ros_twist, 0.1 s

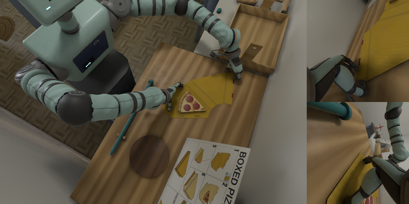R 528 92 817, 42 9 -90, -17 99 2, 81, tips 12 -32 88, 17 112 89, 4 111 91. L 689 368 820, 9 12 -99, -92 39 -3, 18, tips 13 -18 92, 14 -60 93, 5 -37 63. Base. Camera 661 -183 1548, -27 25 -93, 80 59 -8

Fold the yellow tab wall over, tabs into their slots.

right_twist: {linear: {x: 0.000, y: 0.000, z: 0.000}, angular: {x: 0.00, y: 0.00, z: 0.00}}
right_gripper: {position: 0.081}
right_thumb: {thumb_x: 0.012, thumb_y: 0.000, thumb_z: 0.000}
right_index: {index_x: 0.000, index_y: 0.000, index_z: 0.000}
right_middle: {middle_x: 0.000, middle_y: 0.000, middle_z: 0.000}
left_twist: {linear: {x: 0.000, y: 0.000, z: 0.000}, angular: {x: 0.00, y: 0.00, z: 0.00}}
left_gripper: {position: 0.003}
left_thumb: {thumb_x: -0.001, thumb_y: -0.014, thumb_z: -0.004}
left_index: {index_x: 0.002, index_y: 0.023, index_z: -0.004}
left_middle: {middle_x: 0.000, middle_y: 0.000, middle_z: -0.022}
cmd_vel: {linear: {x: 0.000, y: 0.000}, angular: {z: 0.00}}
